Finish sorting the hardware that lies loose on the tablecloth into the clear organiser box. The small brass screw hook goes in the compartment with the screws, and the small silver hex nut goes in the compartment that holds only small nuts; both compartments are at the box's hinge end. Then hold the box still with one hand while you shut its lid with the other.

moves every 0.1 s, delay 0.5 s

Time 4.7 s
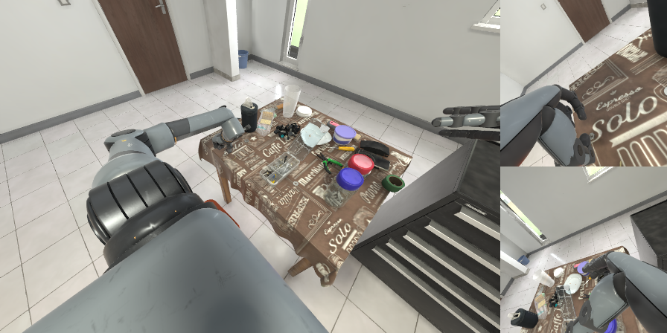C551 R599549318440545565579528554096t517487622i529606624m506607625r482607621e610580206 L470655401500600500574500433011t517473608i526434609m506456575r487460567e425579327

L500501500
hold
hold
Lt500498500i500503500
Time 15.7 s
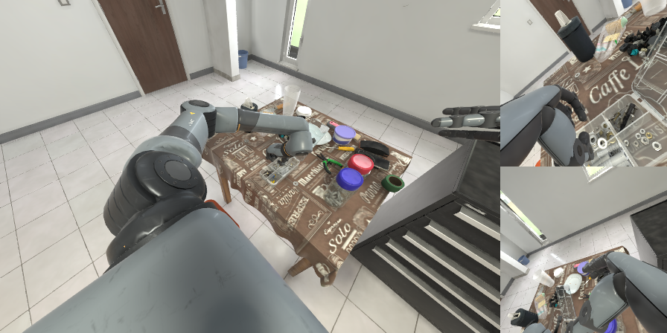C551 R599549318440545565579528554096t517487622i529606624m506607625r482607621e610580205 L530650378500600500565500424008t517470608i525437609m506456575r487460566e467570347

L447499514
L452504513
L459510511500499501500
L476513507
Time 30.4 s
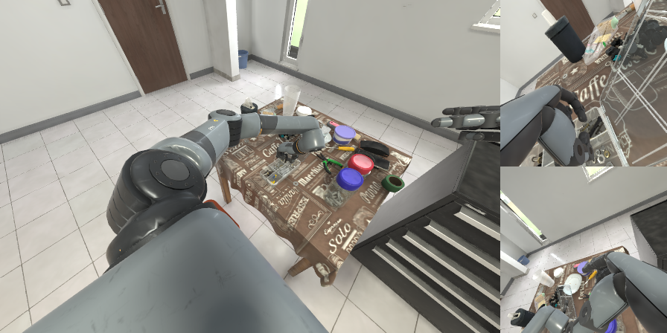C551 R599549318440545565579528554071t517487622i529605624m506544580r487541570e610580206 L546656386500600500571500430006t517470608i525438609m506457575r487459566e484575344

R481521501499503498500t500511501i499489500 L507478501501506500500t501499500
R474529501498504498500t500511500i499490500 L513474502503511501500
R468535501498505498500t500509500i499489500 L519475503503515501500
R466539502497506497500t500510500i500496500e492516498 L523478503503518501500
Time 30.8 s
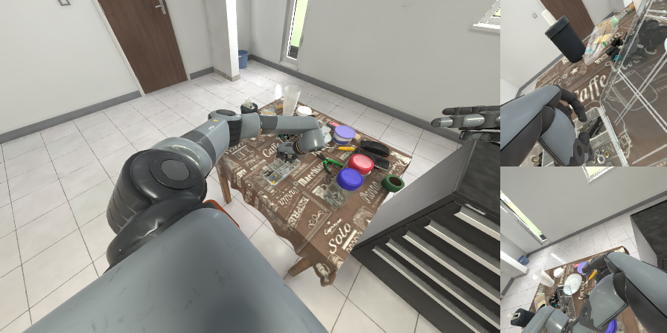C551 R599549318440545565579528554071t517487622i529605624m506544575r487540567e610580205 L546656386500600500571500430006t517470608i525438609m506457575r487459566e484575344

R465541503497505497500t500510500i500496500e490517502 L523480504504519501500
R465540504497505497500t500501500i500496500m500500499e490515504 L522480504504519501500
R466540504497505497500t500508499i499486498m500500497r500500498e490514506 L522479503504519501500e500493502
R467540505498506497500t500500499i500499500m500499500r500500501e489514509 L522480503504518501500
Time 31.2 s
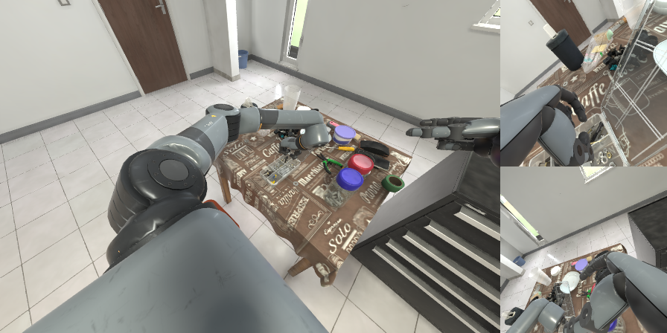C551 R594556319442547567581527551049t517500624i527587625m506544575r487540566e609583204 L548649386500600501567501426006t517470608i525438609m506457575r487459566e483571345

R468541506497506497500t500502500m500500501r500500501e487515511 L522481503504518500500
R468541507497505497500e485515513 L523480504504519500500
R469540508497505497500t500501500i500502500e485512515 L522480504503519501500
R470541508497506497500e493502518 L522479504503518501500
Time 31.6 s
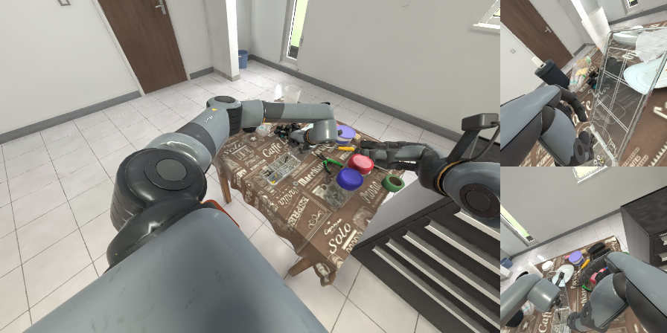C551 R578576320451553569587525542032t517512624i526578625m506544575r487540566e605590204 L559638388499600507542507409006t517469608i525438609m506457575r487459566e485566346

R471541509497506497500e507480528 L522480503504518500500
R471542510497505498500e515459540 L522480503504518500500
R474542511497505498500e509453548 L521482503503518501500
R475542511497506497500e496461550 L519483504503516500500
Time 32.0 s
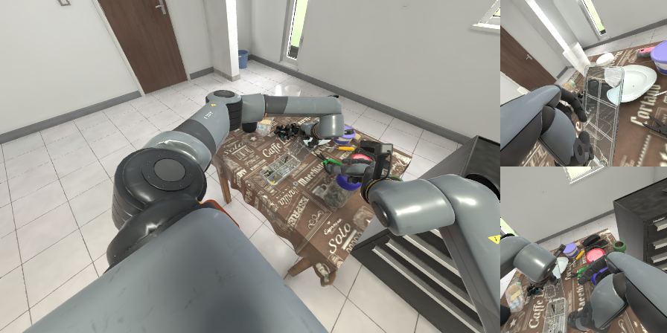C551 R564593323459558571591523534029t517514624i526577625m506544575r487540567e599597208 L568630389501599513515512402006t518469608i525438609m506457575r487459566e485563347

R476541511496506497500e483473548 L513487503503511500500
R476540511496506497500e474485543 L507492501502507500500
R476540512497506497500e467495538 L504497500
R476540513497505497500e462503532 L501499500
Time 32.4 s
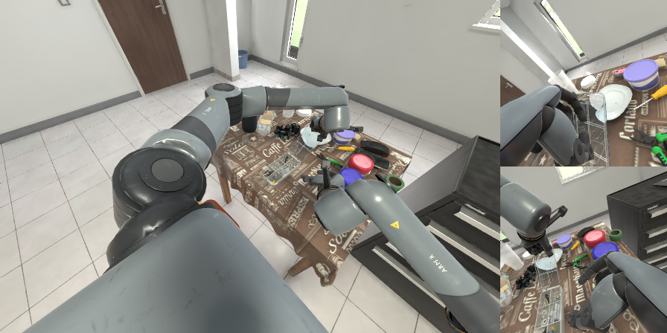C551 R553609327467561572594520526029t517515624i526577625m506544575r487540567e601590220 L577622391503599517491517402006t518469608i525438609m506457575r487459566e486559348

R478538513497505497500e461505527
R480535512497505498500e461508521
R486525509498503498500e471508512
R491516505498502499500e481506507
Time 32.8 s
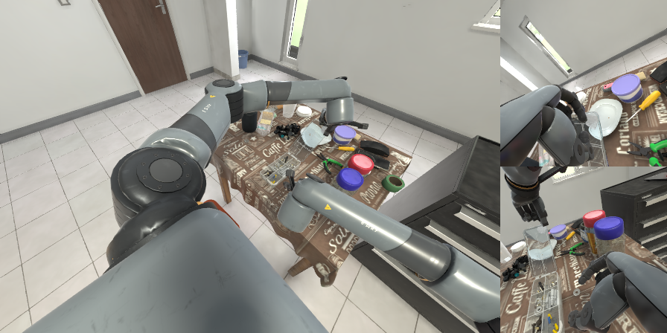C551 R543628332476566572597517517029t517515624i526577625m506544575r487540567e595578240 L584616392506598520471521406006t518469608i525438609m506457575r487459566e486557348

R496508502
hold
hold
hold
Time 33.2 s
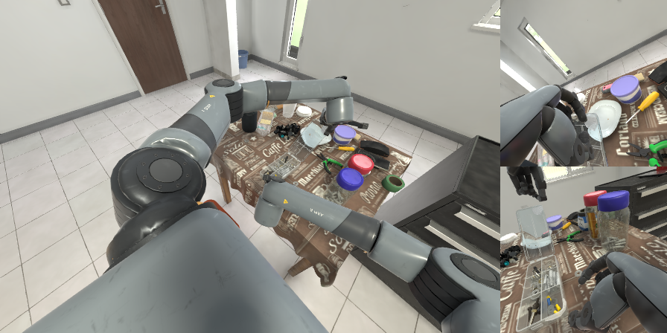C551 R532647339485569570599513507029t517515624i526577625m506544575r487540567e578580253 L585615392506598520470521407006t518469608i525438609m506457575r487459566e486557348

Lt503498501i500496502m500500501
Lt523487502i502478509m500500514r500501507
Lt541470496i504452507m500471544r500491533
Lt543454482i506437492m500419542r497450552
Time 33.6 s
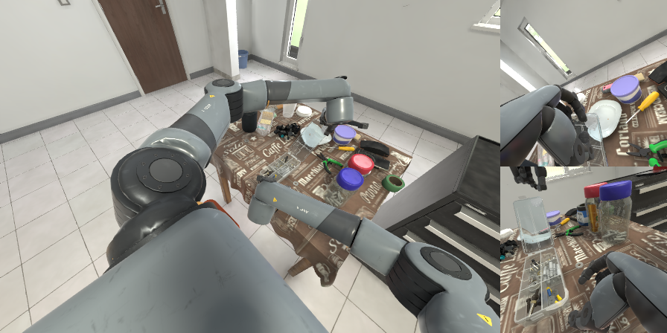C551 R530651340487571569599512505029t517515624i526577625m506544575r487540567e573581255 L585615392506598520470521407006t518469608i525438609m506457575r487459566e486557348

Lt522447469i506446479m500401512r492407529
Lt496455470m500428485r492409493
Lt489475483m500470483r495447476
Lt491492496i500499499m500494495
Lt498504506i499506507m500523513r501505504
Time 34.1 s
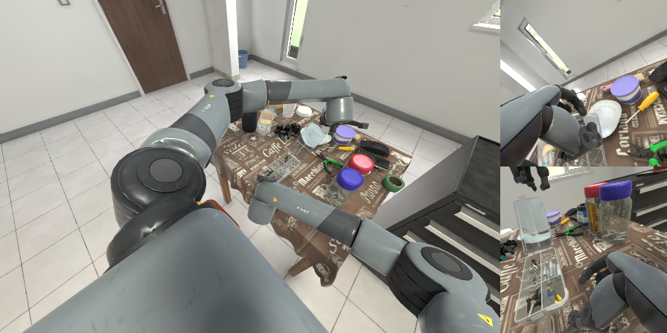C551 R530651340487571569599512505029t517515624i526577625m506544575r487540567e573581254 L585615392506598520470521407008t542457610i527413619m506454597r487460579e486557348

Lt494512513i498518516m500578512r505553522
Lt485517515i497523517m500600472r509596499
Lt478515511i498517511m500573445r507588456
Lt483511505i499511506r503547444
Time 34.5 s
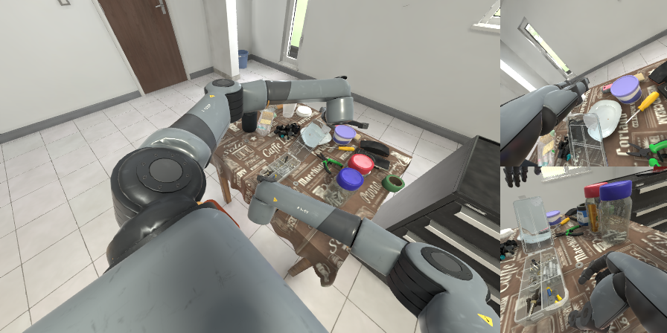C551 R530651340487571569599512505029t517515624i526577625m506544575r487540567e573581254 L585615392506598520470521407027t562400576i533359599m506354609r479360602e486557348

Lt491507502i499508504m500503481
Lt497505503m500500493
Lt499502501m500499495r500500494
R499501501 Lt499501501m500499496r500499495
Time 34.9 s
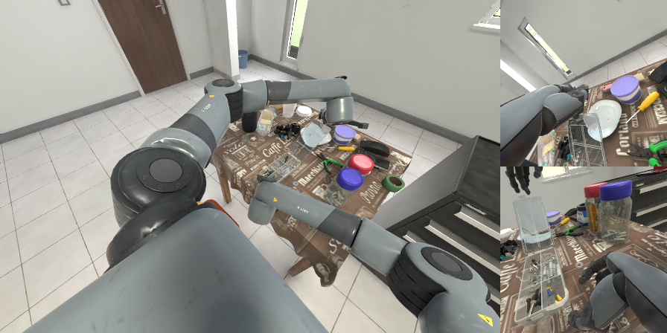C551 R530651340487571569599512505029t517515624i526577625m506544575r487540567e573581254 L585615392506598520470521407000t553410589i531376614m506434616r484416619e486557348

R499503504 Lt499500499r500499497
R499506507500501500500 Lm500500499
R498508510
R497509511500501500500
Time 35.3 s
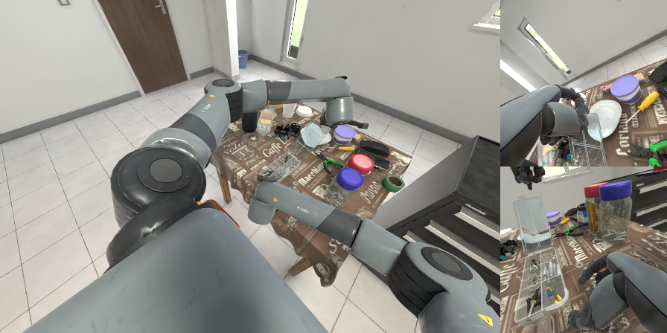C551 R530651340487571569599512505029t517515624i526577625m506544575r487540567e573581254 L585615392506598520470521407000t536422594i530389620m506461569r487463564e486557348

R497510512500501500500
R498508511
R499506508500501500500
R499504505
